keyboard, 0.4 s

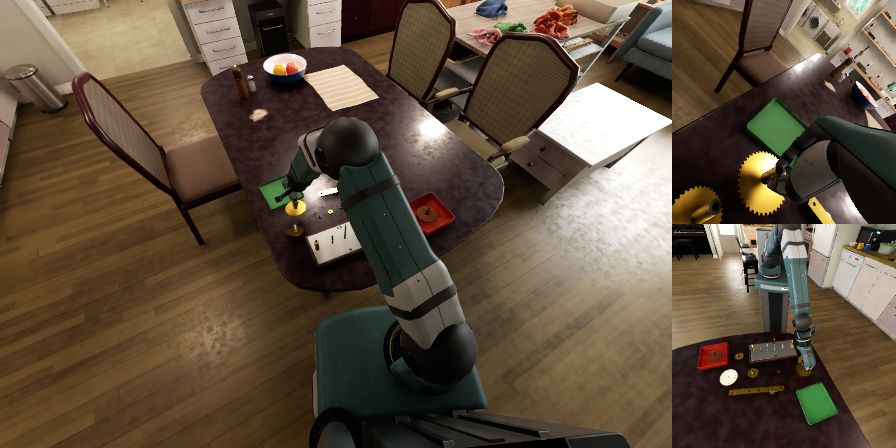R -156 767 593, 6 99 -10, -50 11 86, 2, tips 15 34 124, 16 58 125, 6 44 64. Base. Camera 863, 0 84 54, 100 0 0

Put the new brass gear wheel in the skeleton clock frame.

> d33 r29 s31 i2 e1 j1 x2 thumb 0 1 -1 middle 0 1 -1
